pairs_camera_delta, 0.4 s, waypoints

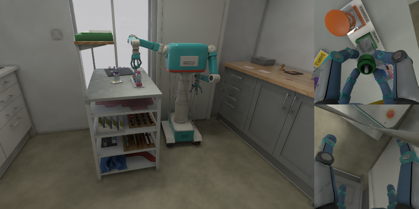R 505 -162 2230, -2 91 41, 8 -41 91, 126, tips 0 -73 123, 72 0 123, 0 72 123, -72 0 123. L -199 -356 1630, -2 91 42, 87 -19 46, 40, tips 0 27 123, 27 0 123, 0 -27 124, -27 0 123. Base. Camera 1356, 2 -91 -42

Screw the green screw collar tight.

L: position x=+0 y=+0 z=+0 rotation rx=+1.0 ry=-43.3 rz=-20.0 grip=-10 thumb thumb_x=+0 thumb_y=-3 thumb_z=+1 index index_x=-5 index_y=+0 index_z=+0 middle middle_x=+0 middle_y=+5 middle_z=+0 ring ring_x=+4 ring_y=+0 ring_z=+0 | base forward=+0 left=+0 turn_left=+0.0
